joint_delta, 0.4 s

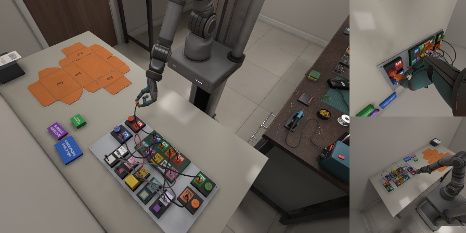R joints -1 14 2 138 -28 -17 -74, 472 27 105, 71 -43 -56, 17 88 -45, 5, tips 15 27 105, 13 52 106, 5 38 52. Torso joints 580. Base. Camera 748 437 696, -45 -36 -82, -67 74 5

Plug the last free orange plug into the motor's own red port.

R679611564432143266775495t500514496i503486495m500500500 B500500500
